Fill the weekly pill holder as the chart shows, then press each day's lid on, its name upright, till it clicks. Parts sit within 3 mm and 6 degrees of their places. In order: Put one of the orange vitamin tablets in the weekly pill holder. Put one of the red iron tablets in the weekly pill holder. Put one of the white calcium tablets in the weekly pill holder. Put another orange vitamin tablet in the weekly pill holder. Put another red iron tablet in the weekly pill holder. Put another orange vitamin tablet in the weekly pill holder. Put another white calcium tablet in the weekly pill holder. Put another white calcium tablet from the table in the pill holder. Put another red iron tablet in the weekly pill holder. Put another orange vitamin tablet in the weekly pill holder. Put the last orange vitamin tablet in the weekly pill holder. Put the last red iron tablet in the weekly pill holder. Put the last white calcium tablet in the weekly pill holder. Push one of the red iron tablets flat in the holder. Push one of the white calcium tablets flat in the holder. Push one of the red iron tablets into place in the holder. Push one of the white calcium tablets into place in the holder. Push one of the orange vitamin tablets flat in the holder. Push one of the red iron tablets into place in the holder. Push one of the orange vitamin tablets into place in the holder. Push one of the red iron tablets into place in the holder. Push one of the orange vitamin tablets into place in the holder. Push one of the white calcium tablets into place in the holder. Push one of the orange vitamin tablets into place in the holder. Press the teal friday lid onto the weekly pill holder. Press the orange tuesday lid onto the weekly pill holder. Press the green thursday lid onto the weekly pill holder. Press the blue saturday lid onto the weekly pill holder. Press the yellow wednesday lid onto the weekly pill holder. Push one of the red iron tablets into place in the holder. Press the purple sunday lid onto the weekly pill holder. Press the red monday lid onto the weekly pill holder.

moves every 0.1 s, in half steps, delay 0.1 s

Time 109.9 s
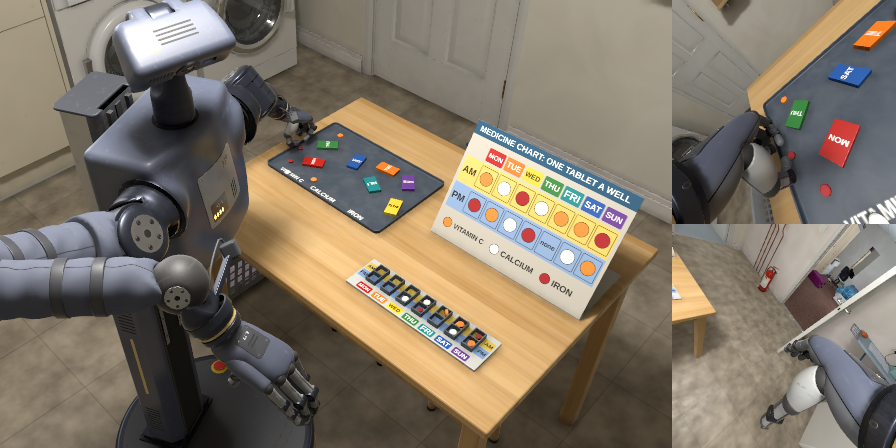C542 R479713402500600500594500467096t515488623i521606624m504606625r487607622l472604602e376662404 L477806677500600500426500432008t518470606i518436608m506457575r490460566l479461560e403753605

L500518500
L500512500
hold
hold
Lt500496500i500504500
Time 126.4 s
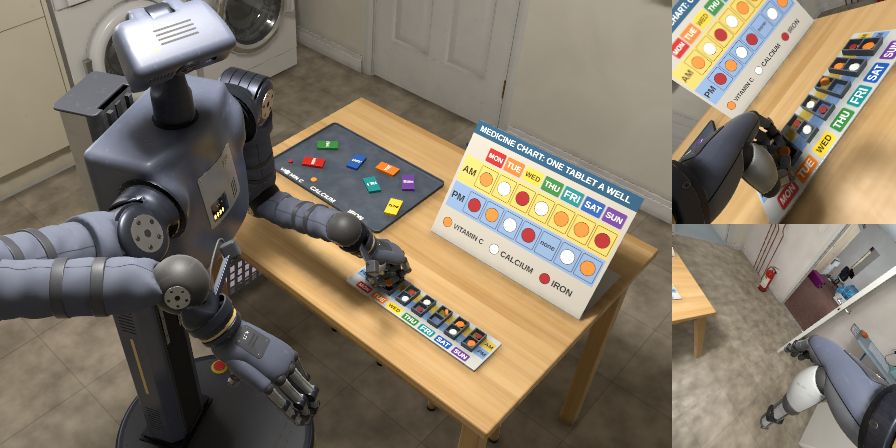C542 R479713402500600500594500467096t515488623i521606624m504606625r487607622l472604602e376662404 L531804539500600500408500461005t518467606i518440607m507456566r490458559l478459554e457780587

Lt500501500i500499500
Lt500502500i500498500
Lt500504500i499495500m500500502r500500502l500500501
Lm500501504r500501504l500501503
Lm500500506r500501505l501502503
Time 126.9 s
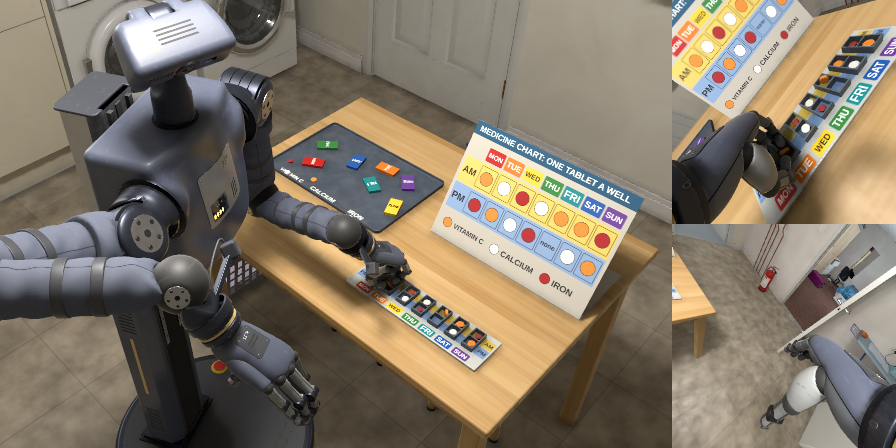C542 R479713402500600500594500467096t515488623i521606624m504606625r487607622l472604602e376662404 L531806539500600500408500461007t518469606i518439608m507456566r490458559l478459554e456780587

Lr500501505l501501504
Li500499500m499500504r500501503
Lr500500502l500500502
hold
hold
L500492500
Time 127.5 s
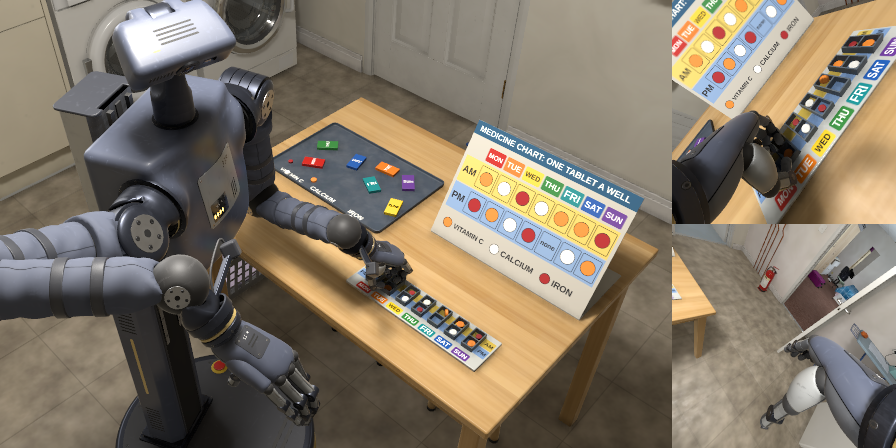C542 R479713402500600500594500467096t515488623i521606624m504606625r487607622l472604602e376662404 L531806539500600500408500461011t518471606i518434608m506457574r490460566l479461559e456780587

L499484504
L498476514500496500500
L495476532500490500500
L490484561500482500500
L483494590500472500500e467488543
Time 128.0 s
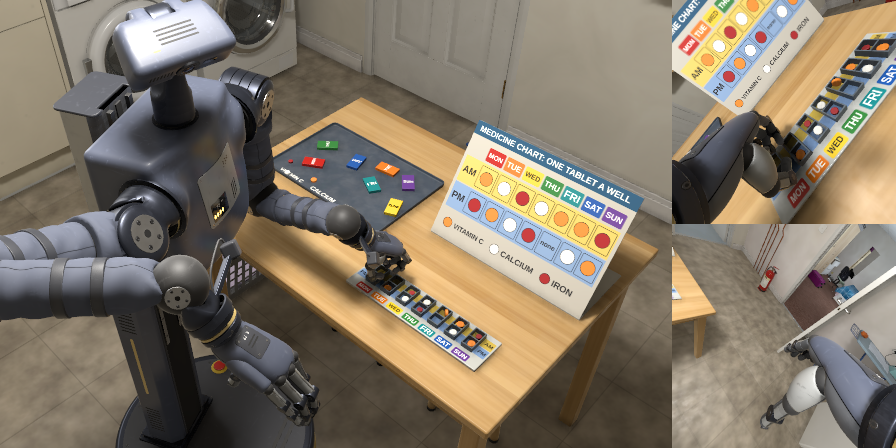C542 R479713402500600500594500467096t515488623i521606624m504606625r487607622l472604602e376662404 L531801544500600500410500457011t518471606i518434608m506457574r490460566l479461559e456780588

L474500609500466500500e453484551
L471500617500464500500e443480549
L467500616500462500500e440476545
L463500616500462500500
L459500615502462500500
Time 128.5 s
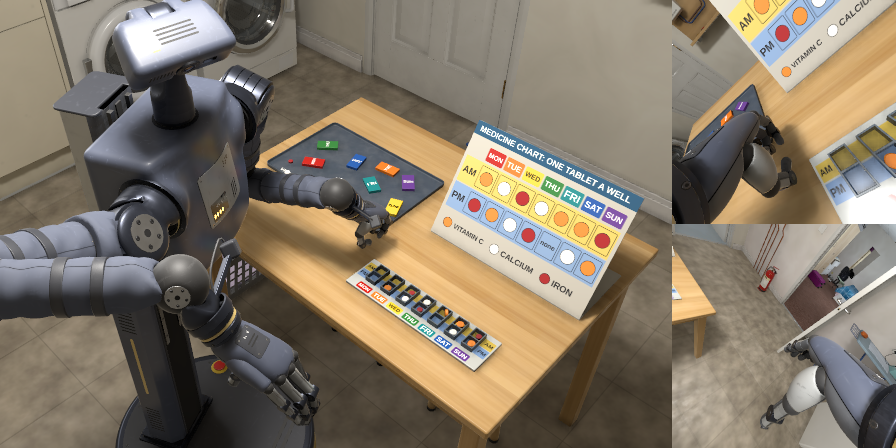C542 R479713402500600500594500467096t515488623i521606624m504606625r487607622l472604602e376662404 L523801574500600499429499430011t518471606i518434608m506457574r490460566l479461559e443775600

L455500614502462500500
L451500612502464500500
L447500611502464500500e436466518
L444500608502462500500e437466512
L440500608500462500500e441468502
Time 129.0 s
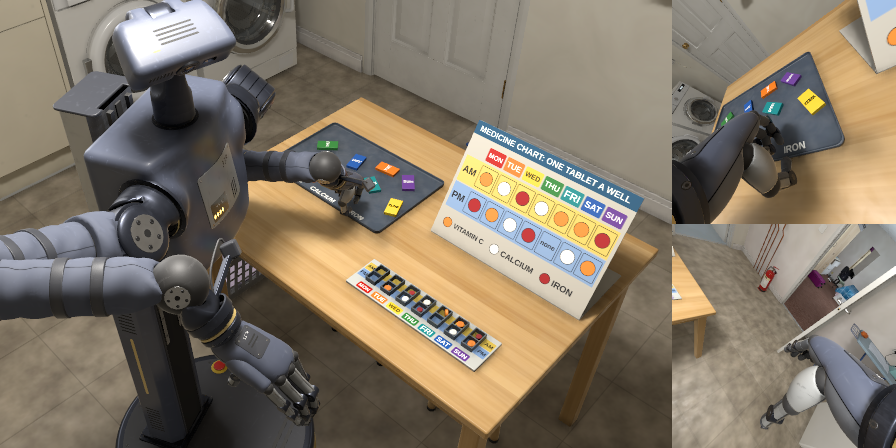C542 R479713402500600500594500467096t515488623i521606624m504606625r487607622l472604602e376662404 L510801604500600500457500410011t518471606i518434608m506457574r490460566l479461559e425767607

L438502605500462500500e442470495
L434504603502462500500e449472492
L433506598502464500500e454458511
L434506591502466502500e460456520
L450504569502474500500e472470508
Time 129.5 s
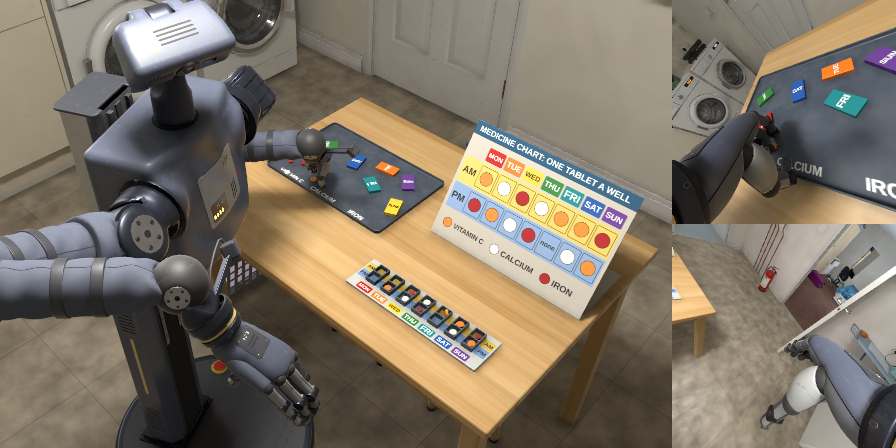C542 R479713402500600500594500467096t515488623i521606624m504606625r487607622l472604602e376662404 L492802632500600500490500400011t518471606i518434608m506457574r490460566l479461559e409757608

L467504543500482500500
L485502520
L495500505
hold
hold
hold
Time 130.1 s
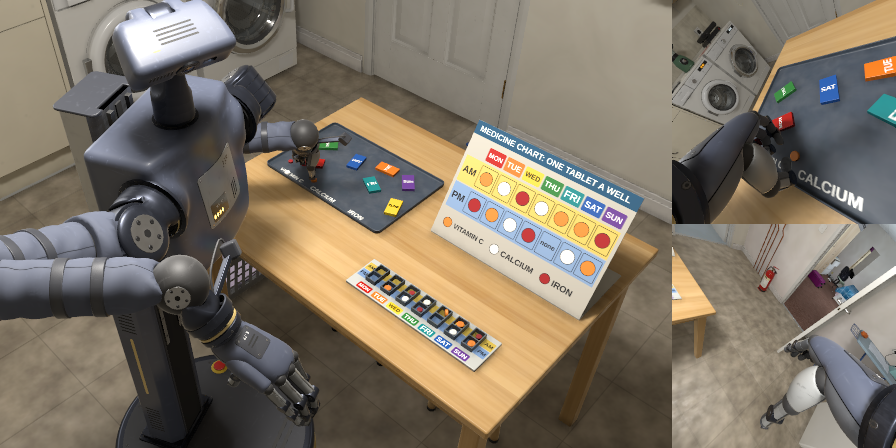C542 R479713402500600500594500467096t515488623i521606624m504606625r487607622l472604602e376662404 L486802640500600500501500400011t518471606i518434608m506457574r490460566l479461559e405753608

L502518500500488500500
L500534500500478500500
L500536500500484500500
L500530500
L500520500
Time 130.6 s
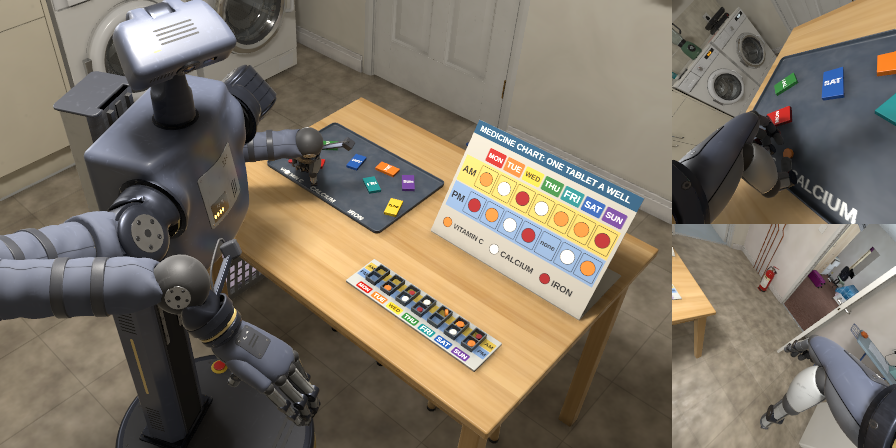C542 R479713402500600500594500467096t515488623i521606624m504606625r487607622l472604602e376662404 L486808640500600500512500401011t518471606i518434608m506457574r490460566l479461559e408757605

L500510500
L500504500
hold
hold
Lt500496500i500504500
Lt500495500i500505500
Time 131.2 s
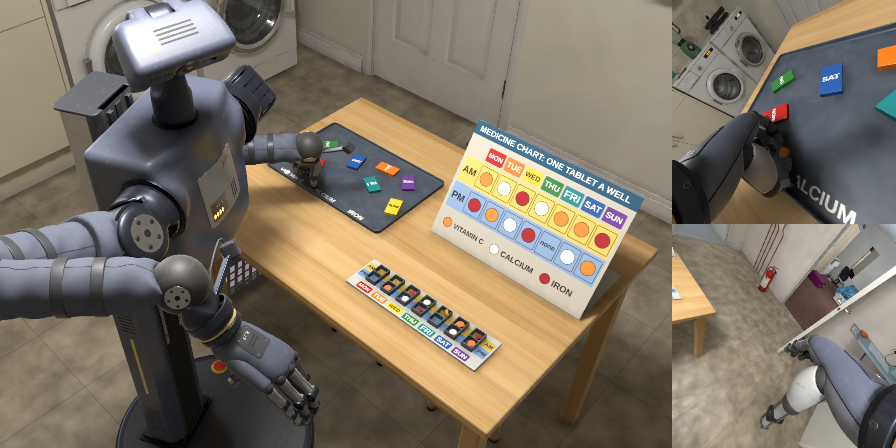C542 R479713402500600500594500467096t515488623i521606624m504606625r487607622l472604602e376662404 L486810640500600500512500401011t518471606i518434607m506457574r490460566l479461559e408758605

hold
Li501505500
Lt500502500i500501500
Lt500500499i500502499m500500498r500500498l500500498
Lm501500497r500500497l501500497
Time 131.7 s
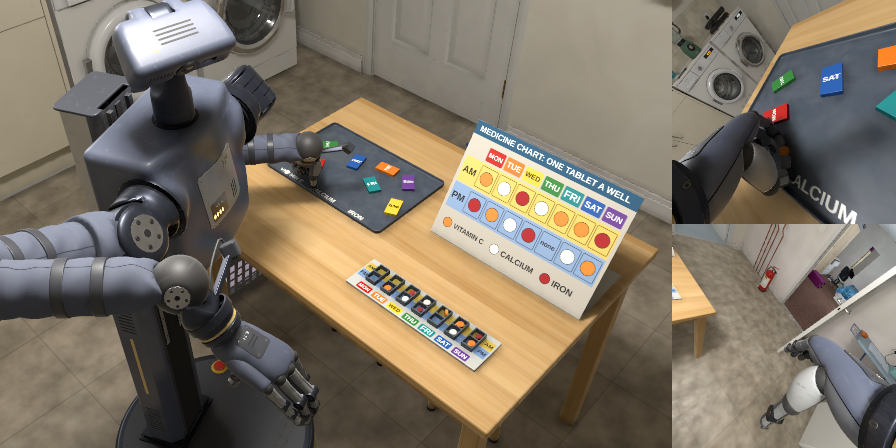C542 R479713402500600500594500467096t515488623i521606624m504606625r487607622l472604602e376662404 L486810640500600500512500401006t518468607i518439608m506457574r490460566l479461559e408758605

Lt500497498i500503499
Lm500500497r500500497l501499497
Lm500500497r500500497
Lm500500497
Lt500498500i500503499m500500497r500499498l500499499
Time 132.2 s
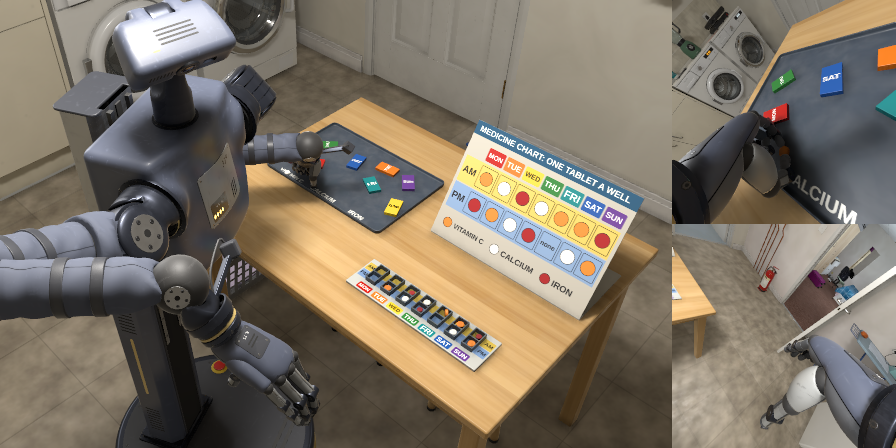C542 R479713402500600500594500467096t515488623i521606624m504606625r487607622l472604602e376662404 L486810640500600500512500401004t518467605i518439607m506457569r490460561l479460555e408758605

L500500500m500499498l500499499
L500498500
L500492500
L500484498e500494510
L506476487500504500500
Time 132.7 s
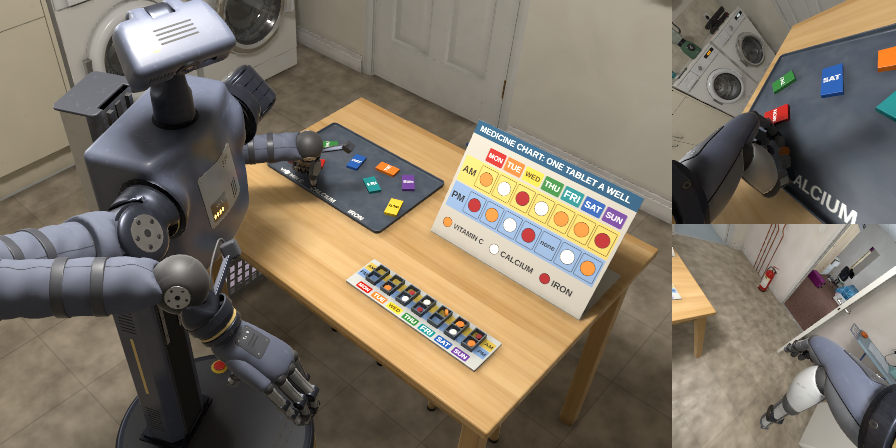C542 R479713402500600500594500467096t515488623i521606624m504606625r487607622l472604602e376662404 L486810640500600500512500401005t517467606i518440607m507456567r491459560l479459554e408758605

L515470472500510500500
L527466444500520500500
L540468417500528500500
L547478400500534500500e527512510
L550490393500538500500e537518512
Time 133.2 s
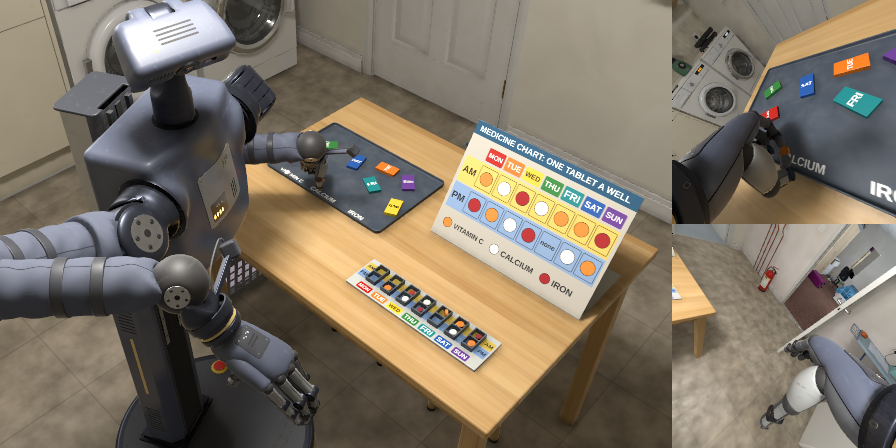C542 R479713402500600500594500467096t515488623i521606624m504606625r487607622l472604602e376662404 L493801626500600500495500400005t517467606i518440608m507456567r491459560l479459554e410758606

L552498391500540500500e545526507
L552500391500538500500e554532503
L553500389498538500500e561534496
L553500389498538500500e566536491
L553502389498540502500
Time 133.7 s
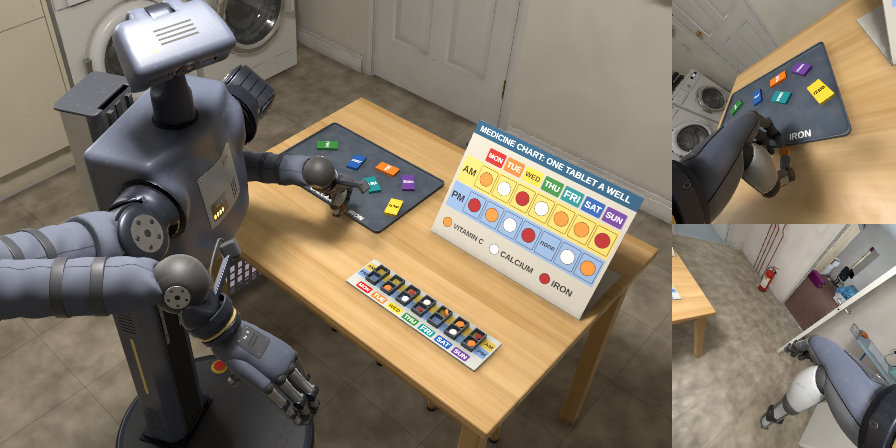C542 R479713402500600500594500467096t515488623i521606624m504606625r487607622l472604602e376662404 L507801596500600500460500409005t517467606i518440608m507456567r491459560l479459554e423766608

L553502389498540500500
L553500389498538500500
L550500391500538500500
L550500393500538500500e575526464
L547500400498536500500e571520465
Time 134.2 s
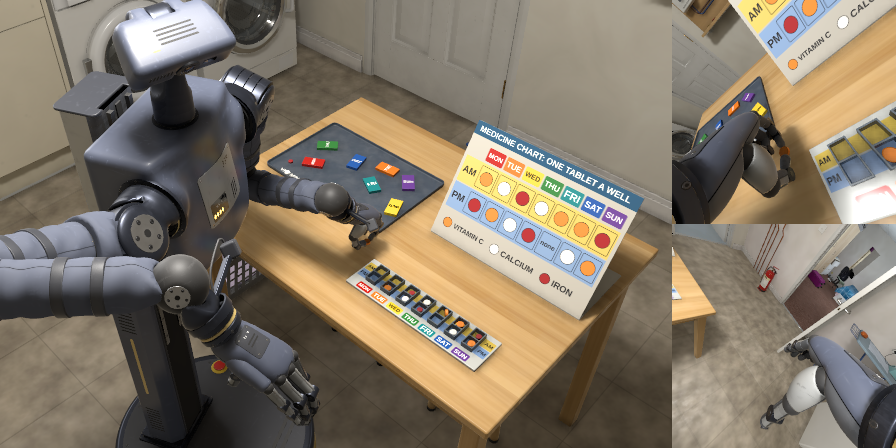C542 R479713402500600500594500467096t515488623i521606624m504606625r487607622l472604602e376662404 L521801566500600501430501429005t517467606i518440608m507456567r491459560l479459554e443776600

L537500423498528500500
L524500451498518500500
L510500477
L501500494498502500500
hold
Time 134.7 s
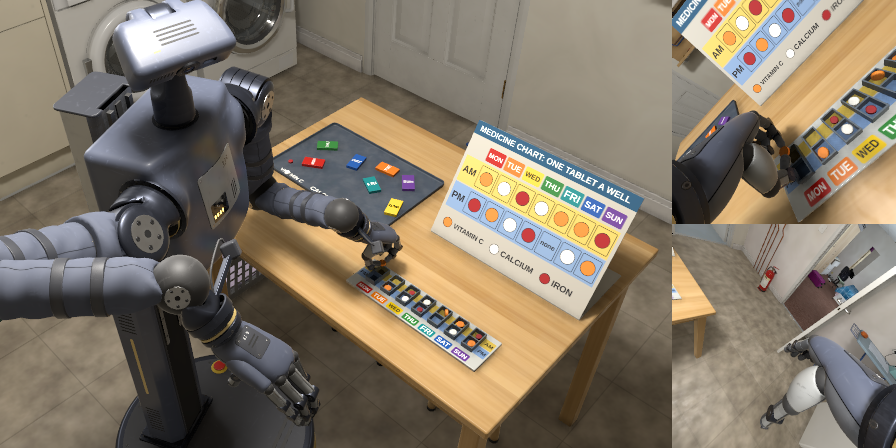C542 R479713402500600500594500467096t515488623i521606624m504606625r487607622l472604602e376662404 L528801551500600500418500443005t517467606i518440608m507456567r491459560l479459554e455779593

hold
hold
L500514500
L498526498
L498524498
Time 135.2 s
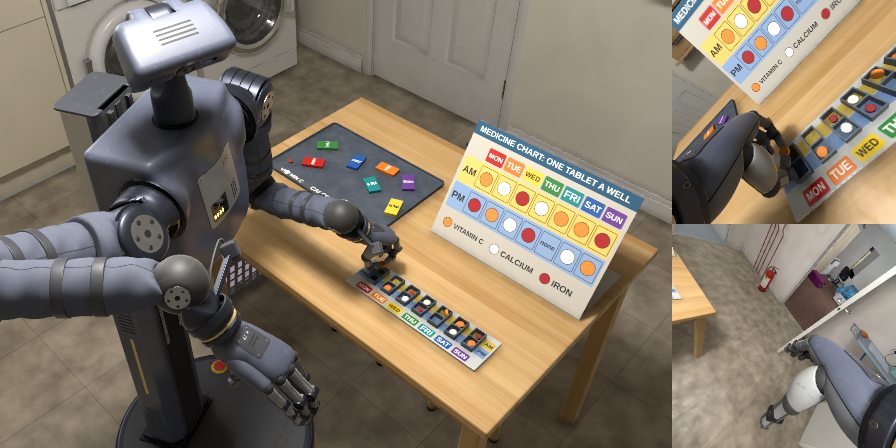C542 R479713402500600500594500467096t515488623i521606624m504606625r487607622l472604602e376662404 L528803551500600500418500443005t517467606i518440608m507456567r491459560l479459554e455779593

L500518500t501498499
Lt500499500i500501500
Lt500501500i500499500
Lt500502500i500498500
Lt500504500i500495500m500500501r500500501l500500501
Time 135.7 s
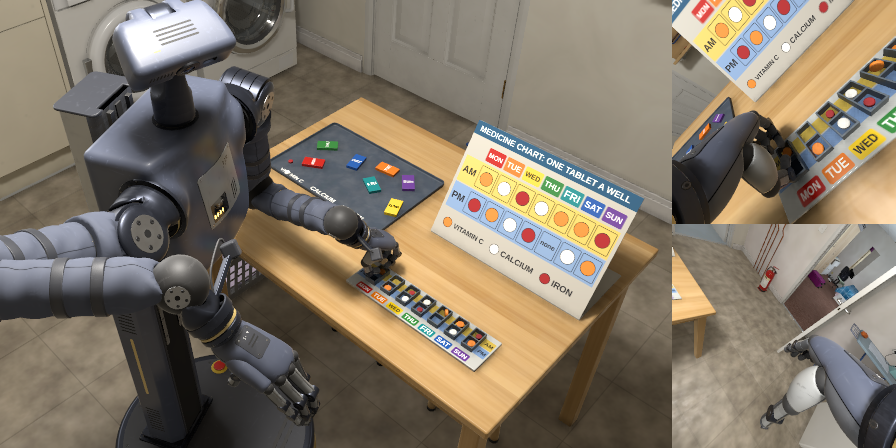C542 R479713402500600500594500467096t515488623i521606624m504606625r487607622l472604602e376662404 L528806551500600500418500443005t518468606i518440608m507456567r491459560l479459554e453779593

Lm500501504r500501503l500501502
Lm500500505r500502503l500500503
Lm500500505r500502503l500500502
Lm500500504r500500502l500500502
Lr500500502
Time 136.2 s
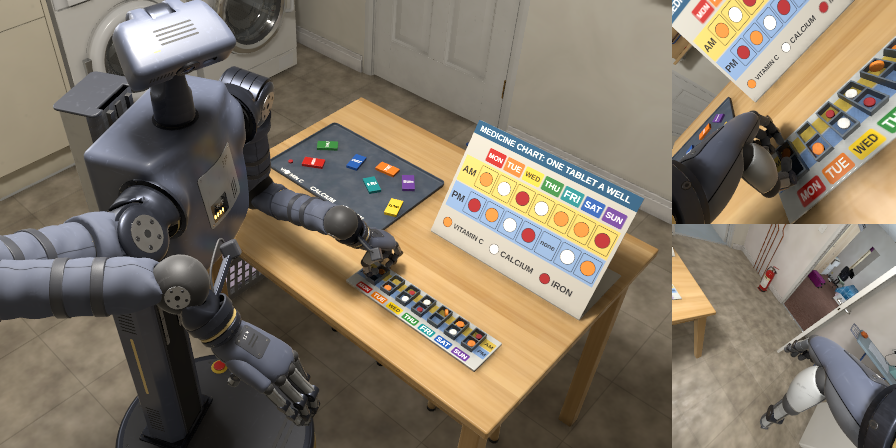C542 R479713402500600500594500467096t515488623i521606624m504606625r487607622l472604602e376662404 L528806551500600500418500443011t518471606i518435608m506456572r491461563l479459557e453779593

Ll500500502
Lr499500502l500500501
Li499500500l500501502
Lt500499500
L500492500t500497499i500503499m500500499r500499499l501501500
L500484502t500499500i500501500m500500501r500499500l501500500
L504476515500498500500t500498499i501502499m500500499r500499499l500500499
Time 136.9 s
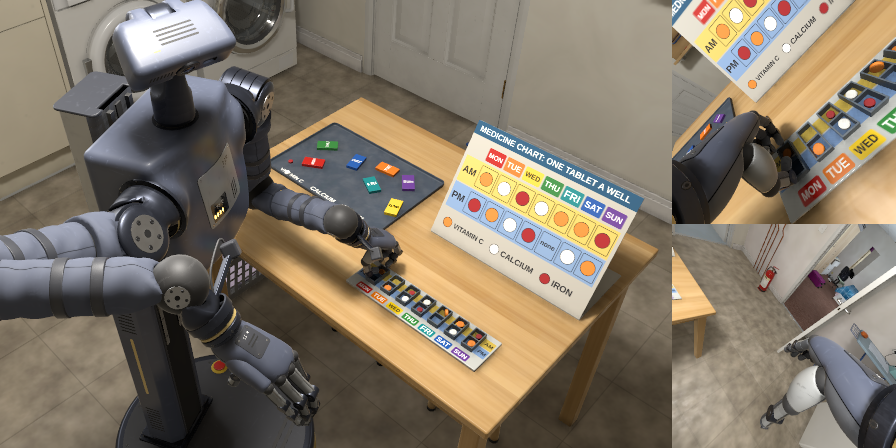C542 R479713402500600500594500467096t515488623i521606624m504606625r487607622l472604602e376662404 L528805551500600500418500443009t518470606i518436607m507457573r490460565l479461559e453779593

L511474532500496500500t500501500i500500501m500500501r500500501l500500501
L520484562500494500500t500499499i500502499m500500499r500500499l500500499e506486537
L524496591500492500500t500500501i500500501m500500501r500500501l500500501e497478556
L524500613500490500500t500500501e485474564
L520500623500488500500e477470563
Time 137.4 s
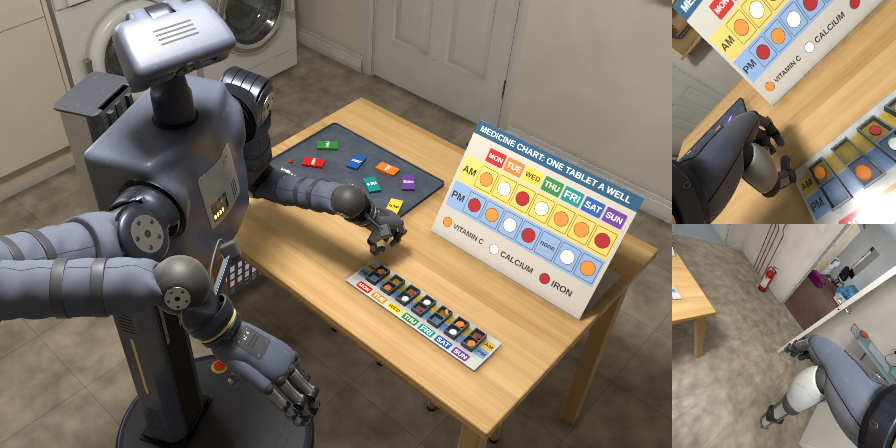C542 R479713402500600500594500467096t515488623i521606624m504606625r487607622l472604602e376662404 L532801564500600500420500439007t518469606i518437607m507457573r490460565l479461559e454776601

L514498626500486500500e472466562
L505500629500486500500
L495500629502488500500
L485500627502488500500
L472500623500488498500e441456541
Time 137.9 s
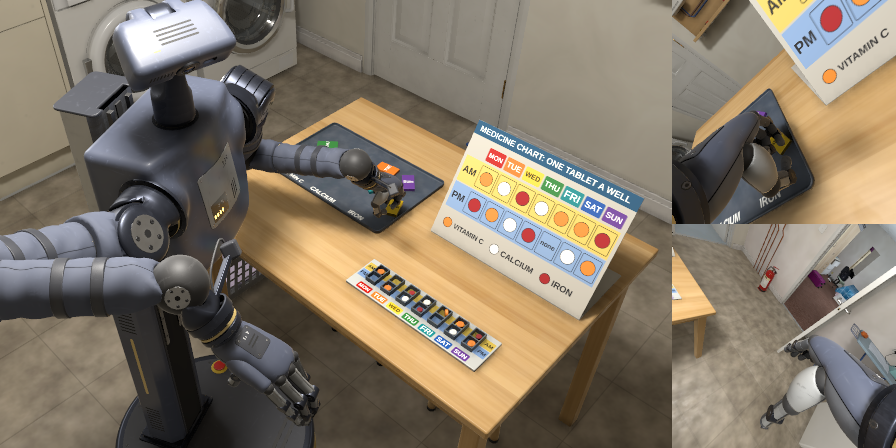C542 R479713402500600500594500467096t515488623i521606624m504606625r487607622l472604602e376662404 L534801601500600500429499430008t518469607i518436608m507457574r490460566l478461560e445767617

L460500619500488498500e432454531
L447498615502488500500e426456520
L434500609502486500500e419456509
L421500599500486500500
L412500591500488500500
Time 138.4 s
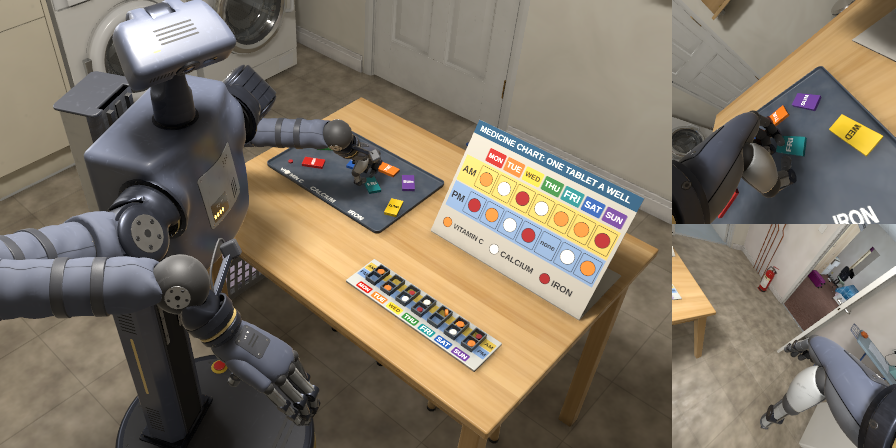C542 R479713402500600500594500467096t515488623i521606624m504606625r487607622l472604602e376662404 L520801632500600499438499422008t518469607i518436608m507457574r490460566l478461560e426755624

L403500583502488500500e413486447
L397500574502486500500e421514412
L390502563500486500500e428508409
L387506557500488500500e430480434
L386506552502488500500e431458452
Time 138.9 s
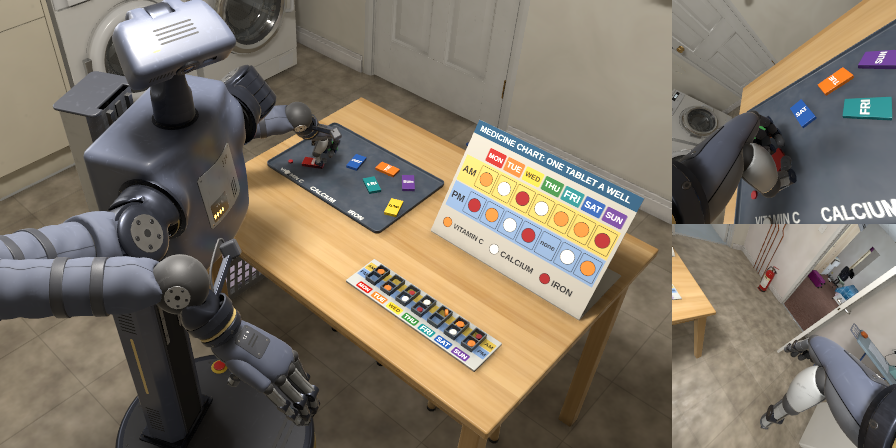C542 R479713402500600500594500467096t515488623i521606624m504606625r487607622l472604602e376662404 L492801653500600499447499415008t518470607i518436608m507457574r490460566l478461560e404751609

L391506545502488500500e440456460
L416504531500492500500e462476459
L447504516500494500500e482500461
L477502506e496508475
L493502503
